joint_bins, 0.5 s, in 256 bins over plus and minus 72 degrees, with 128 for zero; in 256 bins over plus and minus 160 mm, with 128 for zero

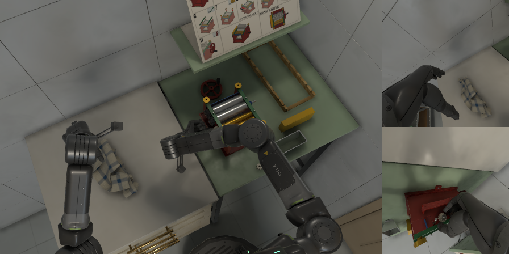R joints 88 13 -116 70 59 -105 13, 513 -246 112, -28 -94 -19, 71 -7 -70, 18, tips 15 24 124, 15 70 125, 6 43 73, -10 40 65, -21 39 58. L joints 89 22 -47 76 49 -103 36, 596 154 387, 0 0 -100, -100 0 0, 96, tips 15 12 123, 21 -106 124, 4 -106 125, -13 -107 122, -28 -104 102. Torso joints 381. Base. Camera 95 93 1329, 36 -21 -91, -56 -83 -3

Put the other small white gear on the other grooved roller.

131 128 131 132 129 127 130 52 128 127 128 128 129 128 128 128 128 128 128 128 128 128 129 128 128 128 128 128 128 128 255 128 128 128 128 128 128 128 128 128 128 128 128 128 128 128 128 128 128 128
